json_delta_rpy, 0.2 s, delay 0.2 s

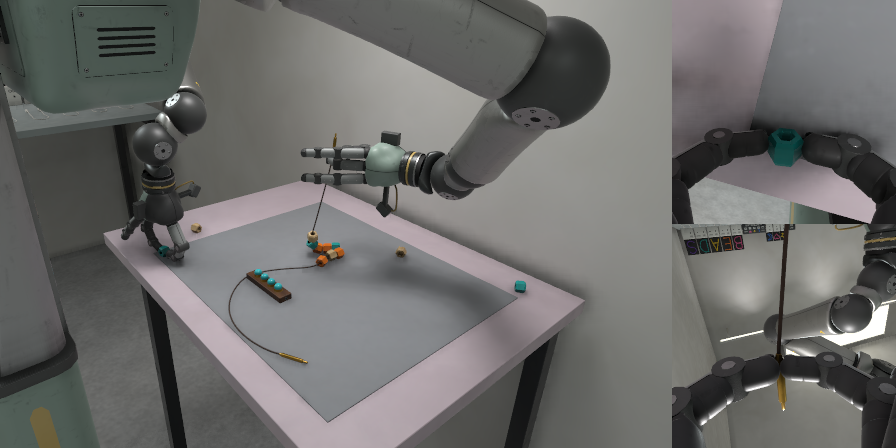R 438 -6 213, -33 95 0, -95 -33 1, 0, tips 0 -12 129, 23 83 143, 0 5 131, -23 85 142. L 177 205 1, -2 8 -100, 20 -98 -9, 19, tips 0 20 128, 23 -102 129, 0 -17 131, -23 -102 129. Base. Camera -137 -668 487, 60 67 -43, 75 -66 2

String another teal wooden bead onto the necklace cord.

{"left": {"position": {"x": 0.0, "y": -0.5, "z": 4.1}, "grip": 0.02, "thumb": {"thumb_x": 0.0, "thumb_y": -1.5, "thumb_z": -0.9}, "index": {"index_x": 0.0, "index_y": 3.7, "index_z": 3.3}, "middle": {"middle_x": 0.0, "middle_y": 1.6, "middle_z": -0.2}, "ring": {"ring_x": 0.0, "ring_y": 4.1, "ring_z": 2.9}}}
